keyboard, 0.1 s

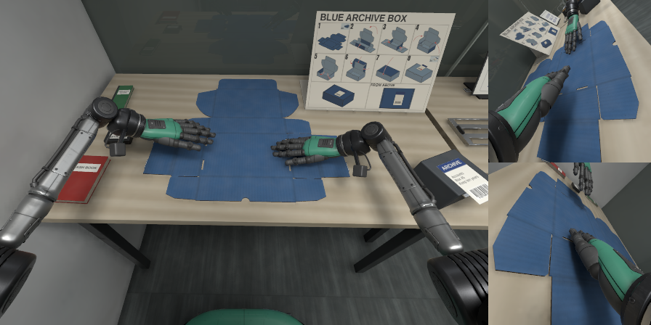R 182 565 421, -17 98 7, -92 -18 35, 32, tips 55 104 74, 27 145 95, 4 157 98, -18 146 95, -39 121 88. L -181 499 420, 14 99 5, -93 15 -35, 28, tips 56 -104 74, 26 -140 102, 5 -154 102, -18 -145 97, -40 -123 85. Base. Head 0 45. Camera 1292, 0 79 62, 100 0 0

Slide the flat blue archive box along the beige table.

R> x15 index 0 -1 1 ring 0 0 1 L> d2 f13 w1
